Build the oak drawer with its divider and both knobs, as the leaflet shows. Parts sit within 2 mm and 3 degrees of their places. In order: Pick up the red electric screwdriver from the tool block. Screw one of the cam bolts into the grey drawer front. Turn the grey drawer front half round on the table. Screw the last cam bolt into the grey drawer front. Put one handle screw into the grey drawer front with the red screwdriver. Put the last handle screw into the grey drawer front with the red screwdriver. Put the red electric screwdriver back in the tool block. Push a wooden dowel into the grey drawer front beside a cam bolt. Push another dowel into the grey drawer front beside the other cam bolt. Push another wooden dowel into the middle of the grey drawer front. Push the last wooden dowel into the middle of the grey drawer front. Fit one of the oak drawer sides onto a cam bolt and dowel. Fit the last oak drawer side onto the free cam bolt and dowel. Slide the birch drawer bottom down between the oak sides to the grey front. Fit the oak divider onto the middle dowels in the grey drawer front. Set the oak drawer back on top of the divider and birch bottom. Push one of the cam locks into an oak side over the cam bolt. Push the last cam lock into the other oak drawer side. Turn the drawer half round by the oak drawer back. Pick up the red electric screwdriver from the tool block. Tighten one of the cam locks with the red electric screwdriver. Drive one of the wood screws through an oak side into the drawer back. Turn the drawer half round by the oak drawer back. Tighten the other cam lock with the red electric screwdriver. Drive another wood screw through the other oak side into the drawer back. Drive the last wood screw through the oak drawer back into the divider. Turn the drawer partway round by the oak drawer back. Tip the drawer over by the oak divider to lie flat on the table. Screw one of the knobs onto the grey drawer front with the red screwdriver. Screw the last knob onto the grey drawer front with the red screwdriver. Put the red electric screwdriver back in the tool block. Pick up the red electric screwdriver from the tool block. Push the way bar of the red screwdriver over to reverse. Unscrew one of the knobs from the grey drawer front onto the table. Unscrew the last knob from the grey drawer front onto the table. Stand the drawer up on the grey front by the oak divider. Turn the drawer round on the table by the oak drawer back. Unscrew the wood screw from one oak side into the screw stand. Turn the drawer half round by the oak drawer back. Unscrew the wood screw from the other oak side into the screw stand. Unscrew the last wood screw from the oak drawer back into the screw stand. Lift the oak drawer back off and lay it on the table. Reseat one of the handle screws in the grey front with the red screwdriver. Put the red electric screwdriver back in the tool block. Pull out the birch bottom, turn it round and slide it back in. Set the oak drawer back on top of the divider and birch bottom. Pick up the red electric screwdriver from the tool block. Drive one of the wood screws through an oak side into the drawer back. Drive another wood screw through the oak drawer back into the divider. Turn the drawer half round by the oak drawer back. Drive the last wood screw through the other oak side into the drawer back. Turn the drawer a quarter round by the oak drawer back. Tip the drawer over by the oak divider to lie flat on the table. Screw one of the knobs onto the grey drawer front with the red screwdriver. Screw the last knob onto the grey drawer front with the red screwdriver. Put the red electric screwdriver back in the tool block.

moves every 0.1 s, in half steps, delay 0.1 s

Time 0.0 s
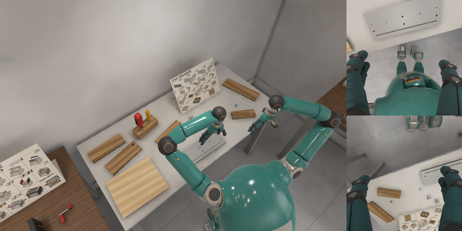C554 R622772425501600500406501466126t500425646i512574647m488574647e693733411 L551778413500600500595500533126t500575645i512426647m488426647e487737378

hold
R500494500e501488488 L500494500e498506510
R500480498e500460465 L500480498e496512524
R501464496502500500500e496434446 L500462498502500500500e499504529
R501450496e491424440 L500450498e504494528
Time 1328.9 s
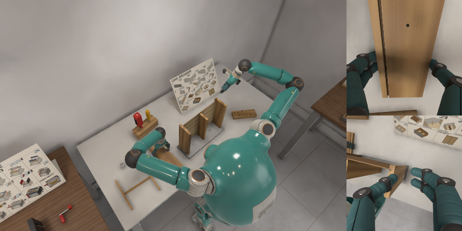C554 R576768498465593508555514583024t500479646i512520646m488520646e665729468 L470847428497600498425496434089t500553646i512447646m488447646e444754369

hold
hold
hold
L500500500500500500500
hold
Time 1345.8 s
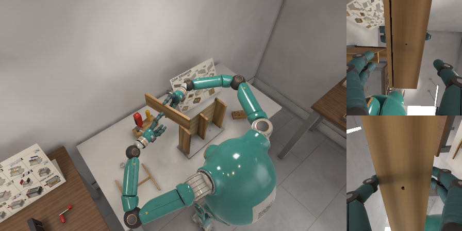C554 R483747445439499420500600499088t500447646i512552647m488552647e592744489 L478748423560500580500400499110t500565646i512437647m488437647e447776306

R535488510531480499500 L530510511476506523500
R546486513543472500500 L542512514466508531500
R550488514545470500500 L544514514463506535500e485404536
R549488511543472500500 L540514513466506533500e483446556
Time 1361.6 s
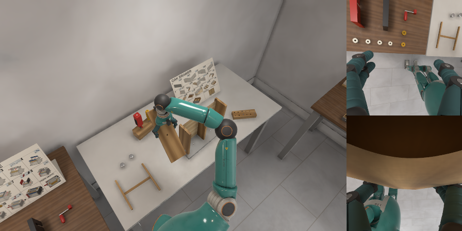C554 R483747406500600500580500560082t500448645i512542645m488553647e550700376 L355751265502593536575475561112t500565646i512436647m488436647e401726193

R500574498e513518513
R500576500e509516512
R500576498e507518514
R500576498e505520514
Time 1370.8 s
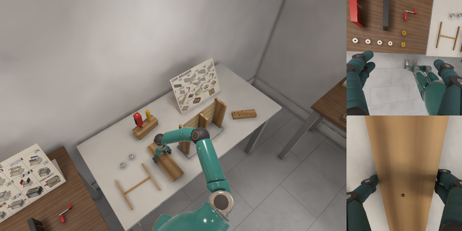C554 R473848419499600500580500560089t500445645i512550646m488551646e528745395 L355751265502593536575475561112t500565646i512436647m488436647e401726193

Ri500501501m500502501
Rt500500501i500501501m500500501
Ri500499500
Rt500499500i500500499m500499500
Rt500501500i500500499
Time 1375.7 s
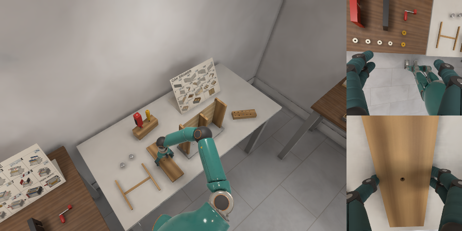C554 R477847413501600499580500560088t500446646i512552647m488552647e531742395 L355751265502593536575475561112t500565646i512436647m488436647e401726193

R500464500
R500462502
R500462502
R500466500
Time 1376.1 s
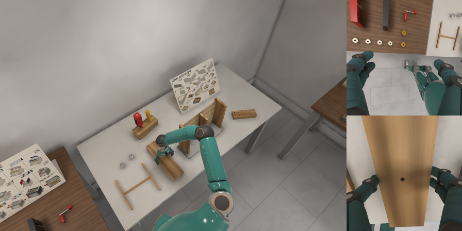C554 R477840413501600500580500560088t500446646i512552647m488552647e533737395 L355751265502593536575475561112t500565646i512436647m488436647e401726193

R500474498
R500484500
hold
hold
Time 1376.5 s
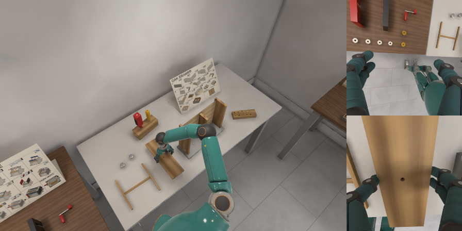C554 R477835413500600500580500560088t500446646i512552647m488552647e535735394 L355751265502593536575475561112t500565646i512436647m488436647e401726193

hold
R498490500
R498478500
R500458500e506474493
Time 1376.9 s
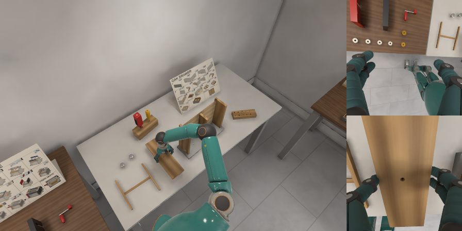C554 R477834413500600499580500560088t500446646i512552647m488552647e535734394 L355751265502593536575475561112t500565646i512436647m488436647e401726193

R502442500
R500434500
R500434500
R500432500
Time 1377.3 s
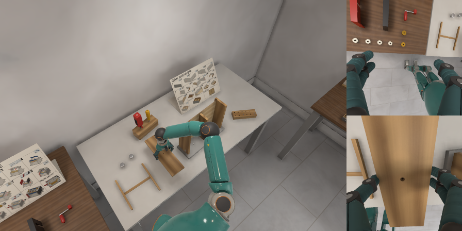C554 R477824413500600500580500560088t500446646i512552647m488552647e538728393 L355751265502593536575475561112t500565646i512436647m488436647e401726193

R500432500
R500434500
R500432502e509466486
R500432500e508468485
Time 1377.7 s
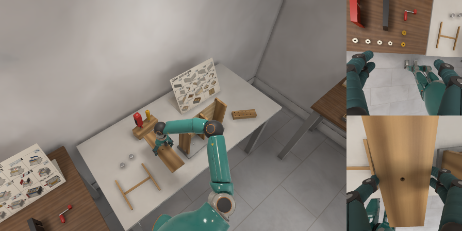C554 R477808413500600499580500560088t500446646i512552647m488552647e542722391 L355751265502593536575475561112t500565646i512436647m488436647e401726193

R500430500
R500430500
R500432500500502498500
R498432500
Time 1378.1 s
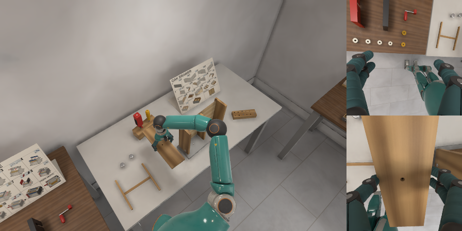C554 R477795413500600499580500560088t500446646i512552647m488552647e544716388 L355751265502593536575475561112t500565646i512436647m488436647e401726192

R498432500
R500432500
R500434502e502476484
R500434500
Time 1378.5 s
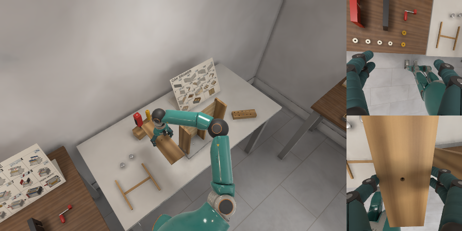C554 R477779413501600499580500560088t500446646i512552647m488552647e545712385 L355751265502593536575475561112t500565646i512436647m488436647e401726193

R500438500
R500452500
R500470500
R500486500
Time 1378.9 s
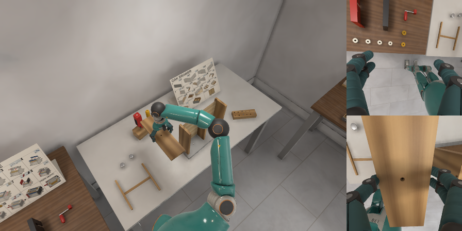C554 R477768413501600499580500560088t500446646i512552647m488552647e544708383 L355751265502593536575475561112t500565646i512436647m488436647e401726193

R500494500
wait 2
B500499500
B501497500
B502493500
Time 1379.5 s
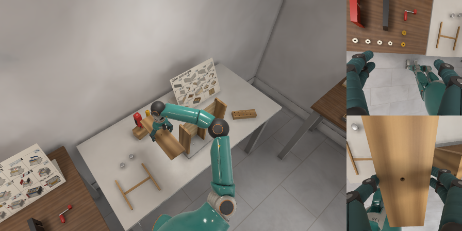C554 R477766413501600499580500560088t500446646i512552647m488552647e544708383 L355751265502593536575475561112t500565646i512436647m488436647e401726193

B503489500
B505485501
B506482501
B506479501
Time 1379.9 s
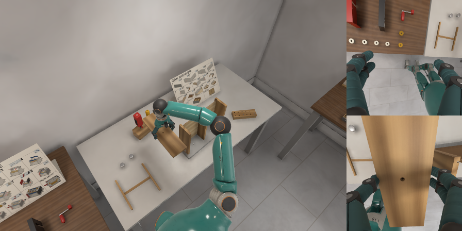C554 R480766417501600499580500560088t500446646i512552647m488552647e547708386 L359751269502593536575475561112t500565646i512436647m488436647e403726196

B507476501
B508473501
B509470501
B510468501
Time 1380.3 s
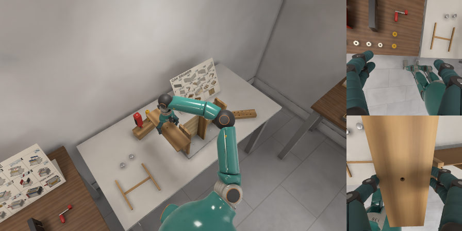C554 R487766426501600500580500560088t500446646i512552647m488552647e553708395 L365751278502593536575475561112t500565646i512436647m488436647e410726204

B510466501
B511465501
B511463502
B512462502
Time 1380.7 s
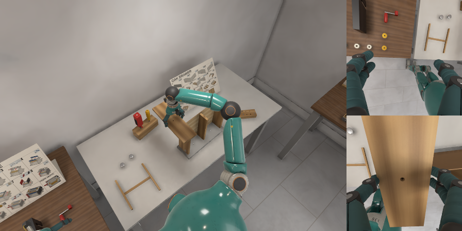C554 R495767439501600499580500560088t500446646i512552647m488552647e561708407 L375751290502593536575475561112t500565646i512436647m488436647e419726216

B512462502
B512461501
B512460501
B512461501
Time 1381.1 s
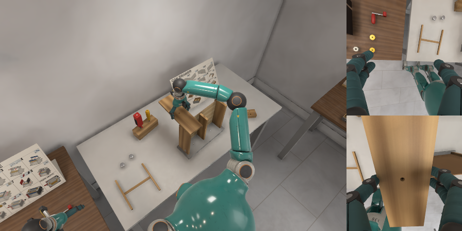C554 R505767453501600499580500561088t500446646i512552647m488552647e571708421 L385752303502593536575475562112t500565646i512436647m488436647e430726230

B511462502
B511464502
B511465501
B510467501
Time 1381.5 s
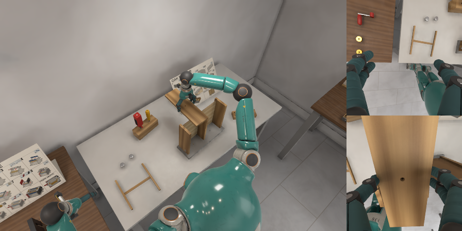C554 R513767465501600499579500561088t500446646i512552647m488552647e581708436 L394751315501593536574475562112t500565646i512436647m488436647e440726243

B509468501
B509471501
B508474501
B507477501
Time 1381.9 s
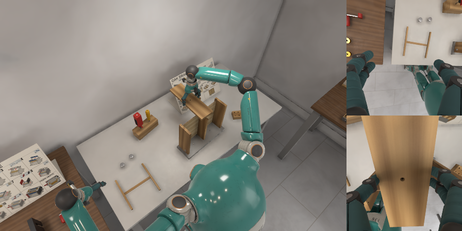C554 R522767478501600499579500561088t500446646i512552647m488552647e589708447 L403751328501593536574475562112t500565646i512436647m488436647e449726255

B506479501
B505483501
B504486501
B503490500
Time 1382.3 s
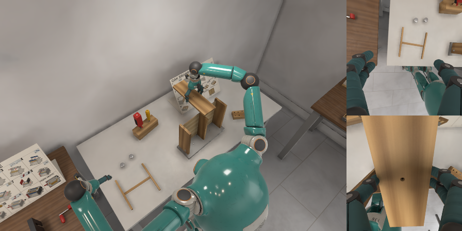C554 R526767484501600499579500561088t500446646i512552647m488552647e594708455 L408751334501593536574475562112t500565646i512436647m488436647e455726262

B502494500
hold
hold
hold
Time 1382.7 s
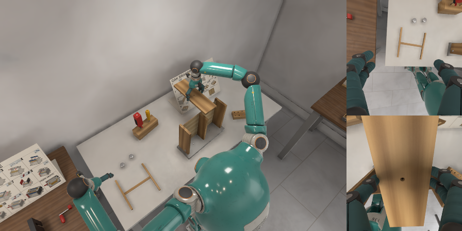C554 R528767487501600499579500562088t500446646i512552647m488552647e595708458 L410751336501593536574475562112t500565646i512436647m488436647e456726264

hold
hold
R503500497500492500500
R505500489500482500500
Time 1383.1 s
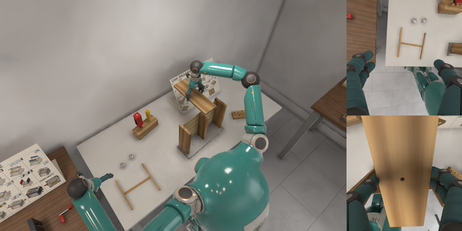C554 R528767487501600499578500562088t500446646i512552647m488552647e595708458 L409751336501593536574475562112t500565646i512436647m488436647e456726264

R509500479500468498500
R515502471500454498500
R516504467499446498500
R518504467499444498500
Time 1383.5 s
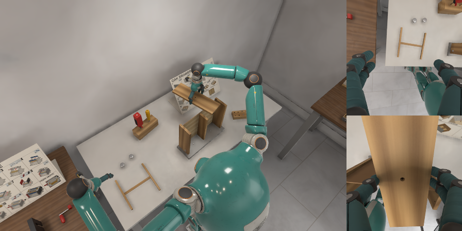C554 R530767482502600500559499581088t500446646i512552647m488552647e599708458 L409751336501593536574475562112t500565646i512436647m488436647e456726264

R516504465499442498500e523500499
R516502465498442500500e523498497
R518502465499442498500e525500498
R518504465499442498500e520504501
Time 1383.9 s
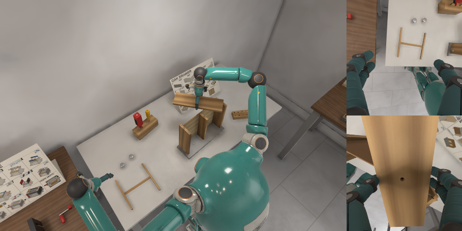C554 R533768475503600501524499597088t500446646i512552647m488552647e604709458 L409751336501593536574475562112t500565646i512436647m488436647e456726264

R516504465499442498500e520504501
R516506465499442498500e522506501
R518504465500442498500e522506501
R518504465500444498500e521504499
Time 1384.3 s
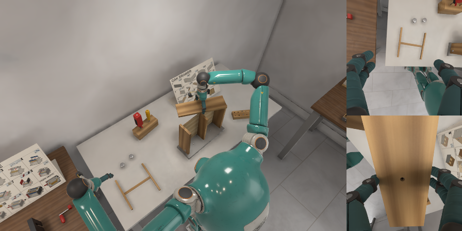C554 R537770468504600502481499598088t500446646i512552647m488552647e609710458 L409751336501593536574475562112t500565646i512436647m488436647e456726264

R516502467499446498500e519502498
R515504471499450498500e515504499
R511500480498464500500
R507500487498478500500
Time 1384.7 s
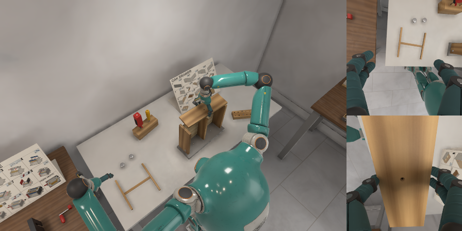C554 R541771461504600504443499582088t500446646i512552647m488552647e613710458 L409751336501593536574475562112t500565646i512436647m488436647e456726264

R504500493500490500500
hold
R498498500
hold
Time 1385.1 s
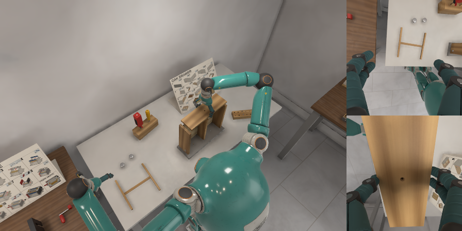C554 R542772459503600504435499576088t500446646i512552647m488552647e614711458 L409751336501593536574475562112t500565646i512436647m488436647e456726264

R500498500 L501500502
L514500511
L529502527498500500500
L550502549495502497500
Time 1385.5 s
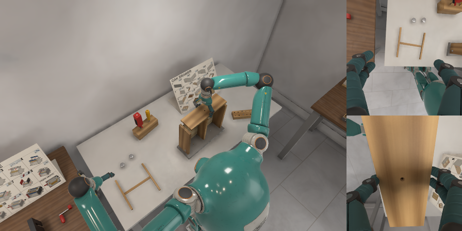C554 R542771459503600504435499576088t500446646i512552647m488552647e614711458 L411751337501593536574475562112t500565646i512436647m488436647e456726264

L569502572493502496500
L578504580493502496500
L581504583495502497500
L583502583495502495500
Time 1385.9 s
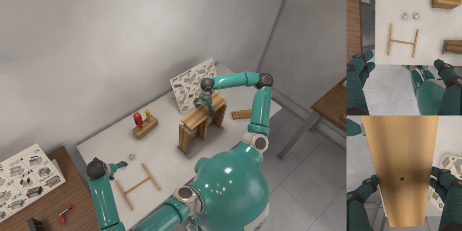C554 R542772459503600504435499576088t500446646i512552647m488552647e614711458 L426752352504595531574477563112t500565646i512436647m488436647e451726269

L585502586493502494500
L583504585493502494500e430528599
L587504586495502495500
L587502584495500497500
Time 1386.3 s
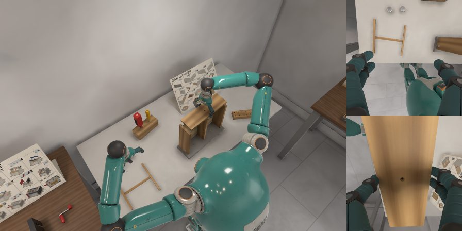C554 R542771459504600504435499576088t500446646i512552647m488552647e614711458 L442753368507596527574477563112t500565646i512436647m488436647e437732286

L585504584493500496500
L585504586493502494500
L583504585493502494500e493494628
L585502584493502494500e506490625
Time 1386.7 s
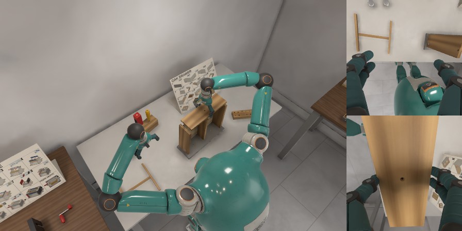C554 R542771459504600504435499576088t500446646i512552647m488552647e614711458 L461753386510597521574479563112t500565646i512436647m488436647e428734314

L585502584495502497500e517488621
L585504586495502497500e527488619
L585504586495502495500e537488613
L580504578495502495500
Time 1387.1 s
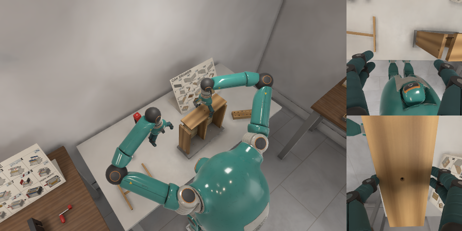C554 R542772459504600504435499576088t500446646i512552647m488552647e614711458 L479754404513598516575480563112t500565646i512436647m488436647e432731341

L572506568497500497500
L564514558
L558514551
L553516545
